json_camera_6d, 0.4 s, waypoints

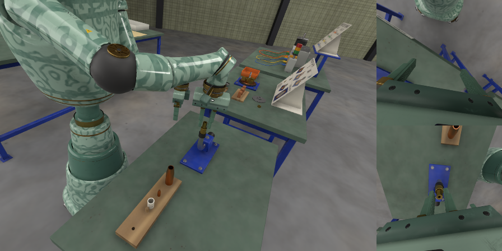R 59 -7 654, -15 80 59, -98 -21 4, 22. L -52 -70 912, -14 80 58, 11 -57 81, 110. Base. Camera 1376, 14 -80 -58
{"right": {"position": [0.059, -0.007, 0.654], "rotation": [-0.157, 0.568, -0.808, -0.977, -0.211, 0.041], "gripper": 0.022}, "left": {"position": [-0.052, -0.070, 0.912], "rotation": [-0.983, -0.182, 0.007, 0.111, -0.569, 0.815], "gripper": 0.110}, "base": [0.000, 0.000, 0.000]}

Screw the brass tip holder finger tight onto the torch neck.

{"right": {"position": [0.058, -0.007, 0.654], "rotation": [0.669, 0.513, -0.538, -0.730, 0.316, -0.606], "gripper": 0.022}, "left": {"position": [-0.052, -0.070, 0.912], "rotation": [-0.983, -0.182, 0.008, 0.111, -0.569, 0.815], "gripper": 0.110}, "base": [0.000, 0.000, 0.000]}
